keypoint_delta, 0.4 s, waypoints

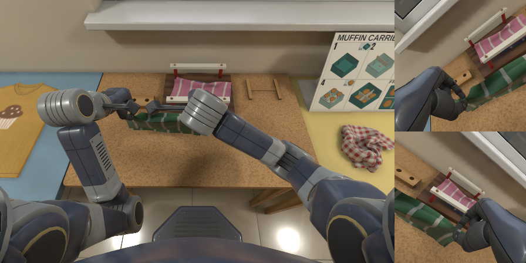R -9 464 320, -5 100 7, 5 -7 100, 0, tips 16 38 123, 17 53 124, 6 45 63, -10 43 56, -22 42 51. L -207 464 327, 5 100 6, -3 6 -100, 0, tips 15 -37 123, 17 -53 124, 6 -45 63, -10 -43 56, -22 -42 51. Base. Head 0 60. Camera 622, 0 87 50, 100 0 0

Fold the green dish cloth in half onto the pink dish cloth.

R590497527501500500502500500t501511496i502490496m500500500r500500500l501499500 L591496532501501496502500505t501488496i502512495m500500500r500501501l501501501 B500500500 E498499
